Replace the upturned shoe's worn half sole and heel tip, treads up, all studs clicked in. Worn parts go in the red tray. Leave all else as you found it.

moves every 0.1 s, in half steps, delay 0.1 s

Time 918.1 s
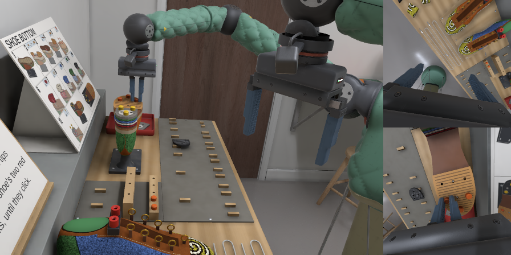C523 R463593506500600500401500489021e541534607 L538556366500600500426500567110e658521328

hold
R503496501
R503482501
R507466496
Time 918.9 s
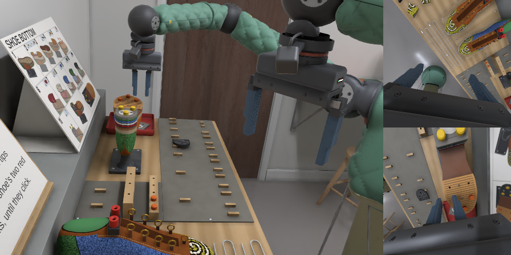C523 R470587498500600500401500489024e539533604 L538556366500600500426500567110e658521328

R559514408e462480447
R554520406
R550524405
R544528407
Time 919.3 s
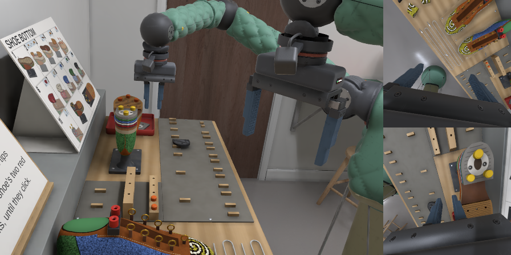C523 R481591479500600501401500489024e533526594 L537557366500600500426500568110e658521329

R539532402
R533538398
R527540397
R523542399
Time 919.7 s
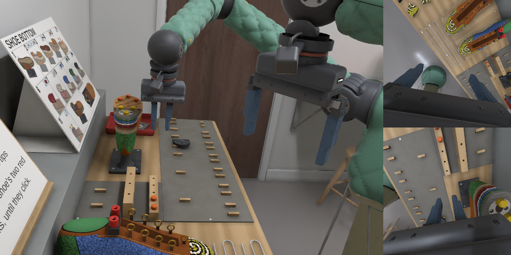C523 R487599458500600501401500489024e527515575 L538556366500600500426500568110e658521329

R517546400
R509548403
R503554401
R498558406
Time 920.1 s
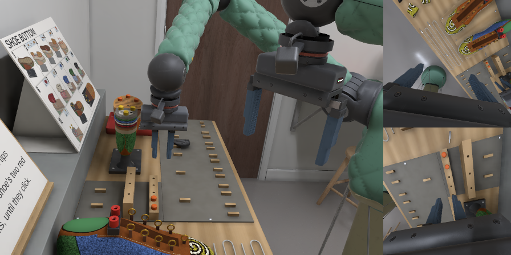C523 R489610437500600501401500489024e521508552 L538556366500600500426500567110e658521329

R495564422
R492566442
R494558466
R498542488
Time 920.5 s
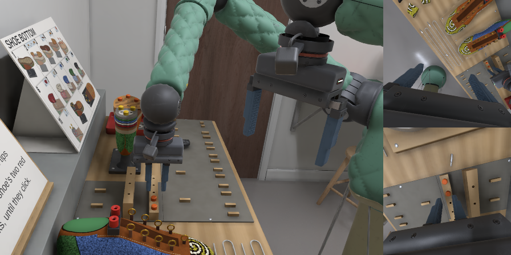C523 R488623425501600501401501489024e516510535 L537557366500600500426500568110e658520329

R500520500
hold
R503498501
hold
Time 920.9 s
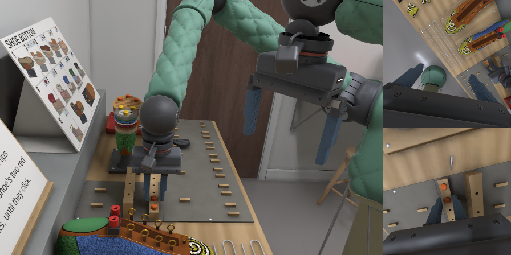C523 R487626425500600500401500489024e515511534 L538556366500600500426500567110e658520329

hold
R502496499
hold
R502496499
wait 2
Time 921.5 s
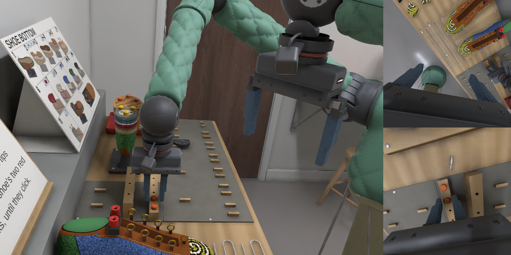C523 R487627424500600500401500489024e515511533 L538556366500600500426500567110e658520329

R503496501501500502475
hold
R502496499500500500500
R502496499
R503494501
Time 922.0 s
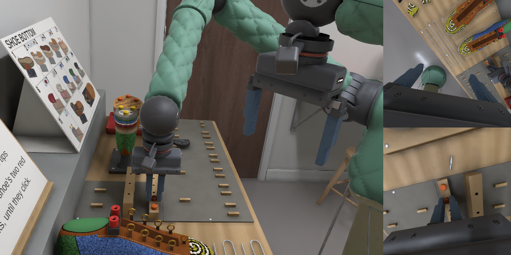C523 R487627424500600500401500489013e515511533 L538556366500600500426500567110e658520329

R503478501
R503458501
R509440510
R517432522e508492527
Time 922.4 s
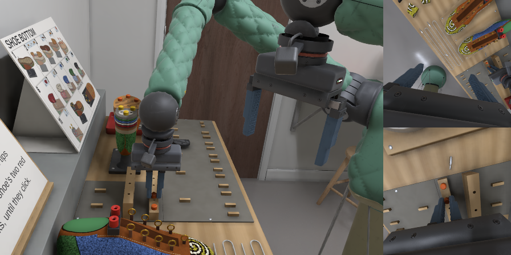C523 R487622425500600500401500489012e517508536 L538557366500600500426500567110e658520329

R527428546e514496552
R532426570
R528426590
R520428598
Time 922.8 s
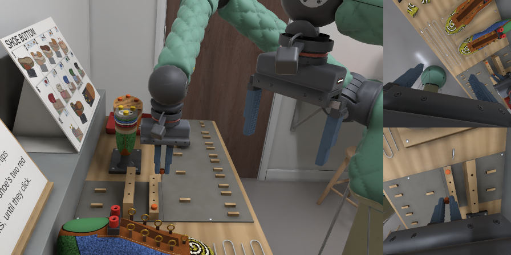C523 R492607435500600499401499489012e523507555 L538557366500600500426500568110e658521329

R504436601
R490438604
R473442603
R461446598
